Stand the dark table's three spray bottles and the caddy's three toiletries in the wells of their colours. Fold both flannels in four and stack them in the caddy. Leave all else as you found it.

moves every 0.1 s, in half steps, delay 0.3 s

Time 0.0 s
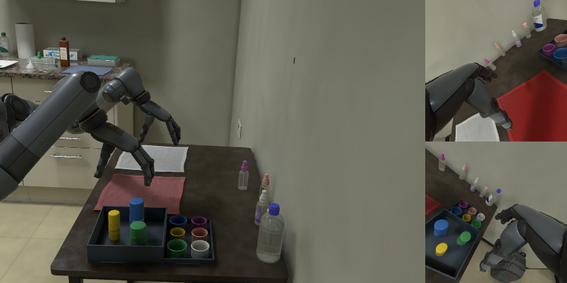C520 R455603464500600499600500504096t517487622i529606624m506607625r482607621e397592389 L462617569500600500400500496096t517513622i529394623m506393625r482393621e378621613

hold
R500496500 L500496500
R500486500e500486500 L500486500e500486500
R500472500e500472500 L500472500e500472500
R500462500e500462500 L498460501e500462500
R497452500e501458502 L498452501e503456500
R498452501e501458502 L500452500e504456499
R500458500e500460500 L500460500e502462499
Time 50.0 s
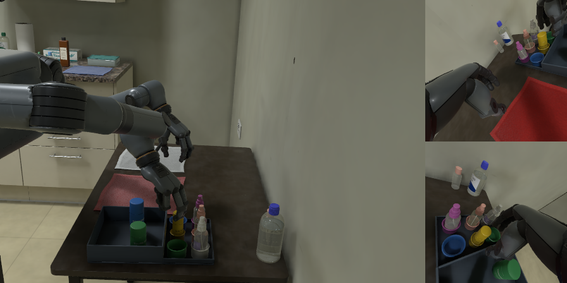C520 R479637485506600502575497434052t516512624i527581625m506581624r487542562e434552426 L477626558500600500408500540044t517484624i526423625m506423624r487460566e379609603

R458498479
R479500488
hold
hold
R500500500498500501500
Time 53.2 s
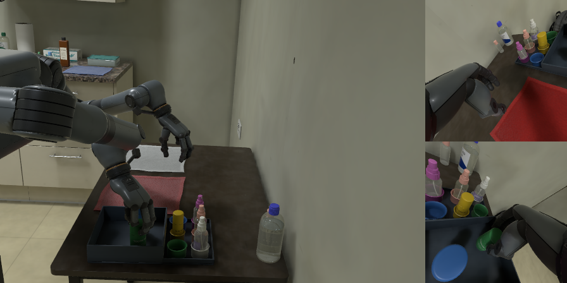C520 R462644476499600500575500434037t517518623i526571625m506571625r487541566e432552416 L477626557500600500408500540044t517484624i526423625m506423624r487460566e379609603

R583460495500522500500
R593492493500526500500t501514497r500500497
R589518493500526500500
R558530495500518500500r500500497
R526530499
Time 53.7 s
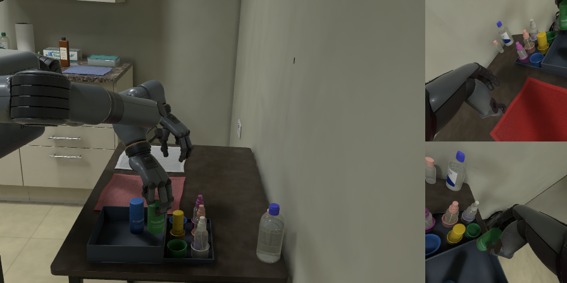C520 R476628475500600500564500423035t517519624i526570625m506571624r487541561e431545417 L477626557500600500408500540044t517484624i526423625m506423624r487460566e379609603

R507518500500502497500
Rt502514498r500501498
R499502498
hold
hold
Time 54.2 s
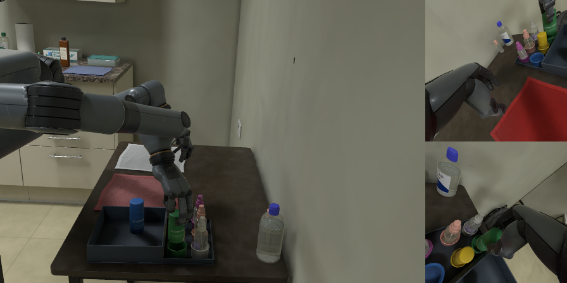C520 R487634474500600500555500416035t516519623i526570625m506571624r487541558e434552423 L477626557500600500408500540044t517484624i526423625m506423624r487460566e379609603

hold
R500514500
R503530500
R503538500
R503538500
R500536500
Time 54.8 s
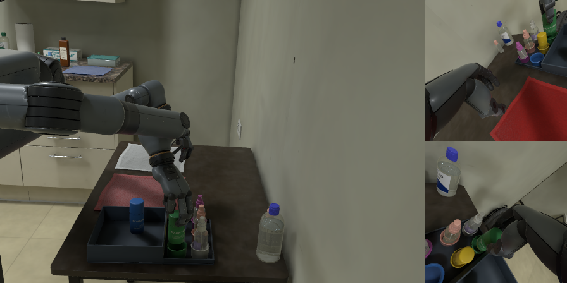C520 R487635473500600500555500416035t517519624i526570625m506571624r487542557e434552423 L477626557500600500408500540044t517484624i526423625m506423624r487460566e379609603

R499530498
R499516498
hold
R498504501
hold
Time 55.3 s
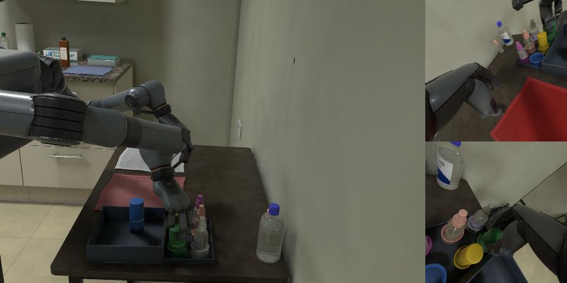C520 R488645473500600500555499416035t517519624i526570625m506571624r487542557e434558426 L477626557500600500408500540044t517484624i526423625m506423624r487460566e379609603

Rt501511498i500494499m500496499r500501500
Rt500504500i500498500m500499500
R500502500t500499500i500501500m500501500r500499500
Rt500498500i500501500m500501500r500499500
Rt500498500i500502500m500502500
R498500501t500498500i500502500m500502500
R497494500t500495500i501507500m500506500r500500502
R499484498t500494500i501509500m500508500r500499505
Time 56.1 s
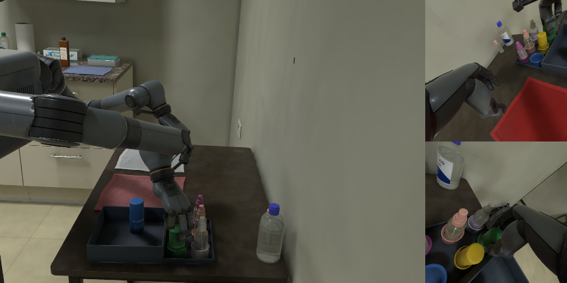C520 R488646473500600500555500416038t517517624i526572625m506572624r487541557e434558426 L477626557500600500408500540044t517484624i526423625m506423624r487460566e379609603

R497470495500498500500m500507500r500500506
R491452484500496500500t500498500r500499506
R485442476500492500500m500502500r500500505
R485452476501492502500r500499504
R489468481
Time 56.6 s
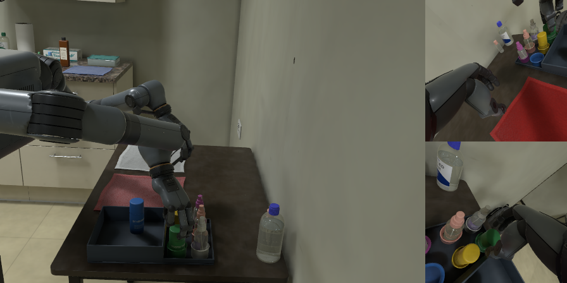C520 R487641473500600500556500417053t517511624i527581625m506581624r487541562e434556424 L477626557500600500408500540044t517484624i526423625m506423624r487460566e379609603

R494486492500498500500
R499496498
hold
hold
B499500501
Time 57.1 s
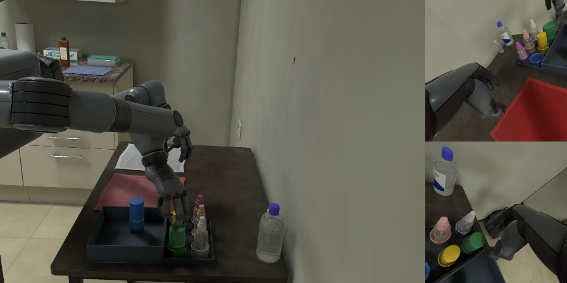C520 R484632468500600500560500420054t517511624i527582625m506582624r487540566e432548416 L477626557500600500408500540044t517484624i526423625m506423624r487460566e379609603

B491500509
B476499524
R495496503 B461499540
L487494506 B452498550
R487492506 B450497552
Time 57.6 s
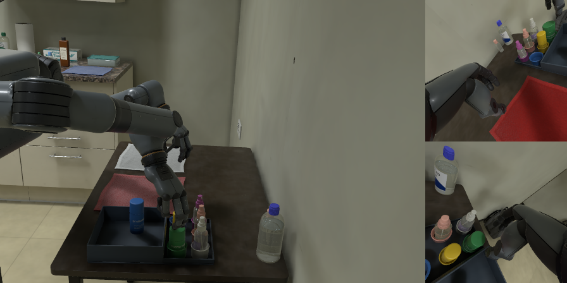C520 R483633470500600500561500421054t517511624i527582625m506582624r487540566e430548417 L474626559499600500408499539044t517484624i526423625m506423624r487460566e377609604

L496498501 B454497549
L505502497 B464498535
R508504494 B479499517
R507504493 L508502494
L509502496
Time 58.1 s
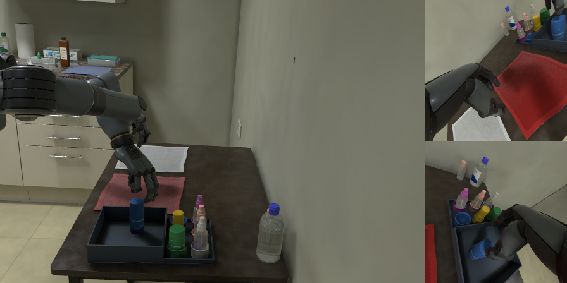C520 R458631498501600500574499433054t517511624i527582625m506582624r487540566e419548435 L434626584500600500402500521044t517484624i526423625m506423624r487460566e333609609

hold
R501500502
R497496502500500500500
hold
hold
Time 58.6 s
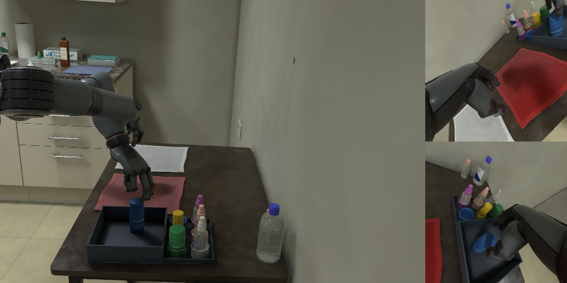C520 R457632499500600500575500434054t517511624i527582625m506582624r487540566e415548437 L431626584500600500402500520044t517484624i526423625m506423624r487460566e325609609

R502502499
hold
hold
R499506498
R500518497
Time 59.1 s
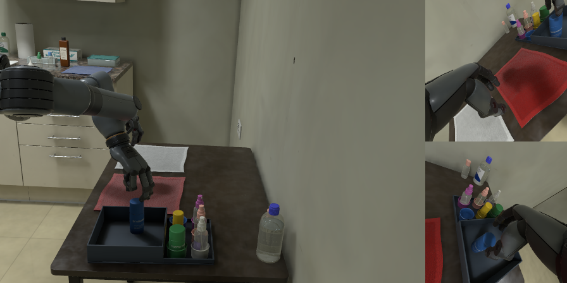C520 R456632499500600500575500434054t517511624i527582625m506582624r487540566e415548437 L430626585500600500402500520044t517484624i526423625m506423624r487460566e325609609

R502532499
R500540500
R497534500
R499522498
R500510500
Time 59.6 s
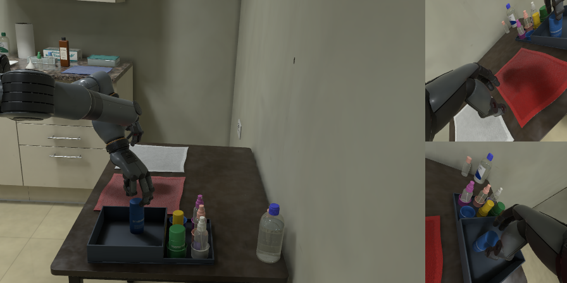C520 R456637499500600500575500434054t517511624i527582625m506582624r487540566e416550438 L430626585500600500402500520044t517484624i526423625m506423624r487460566e325609609

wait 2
R500500500t500503500i500497500m500498500
R500502500t500505500i500495500m500495500
hold
Rt500505500i500495500m500495500
Rt500504500i499495500m500495500
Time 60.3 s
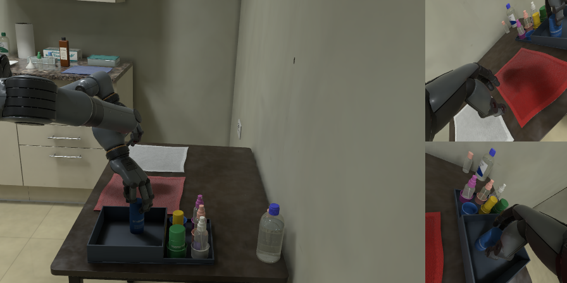C520 R456641499500600500575500434052t517512624i527580625m506581624r487540566e416553439 L430626585500600500402500520044t517484624i526423625m506423624r487460566e325609609

Rt500504500i499494500
Rt500504500i499494500m500496500
Rt500504500i499494500m500496500
R500498500t500500499i500499500m500496501
R500494500m500496500
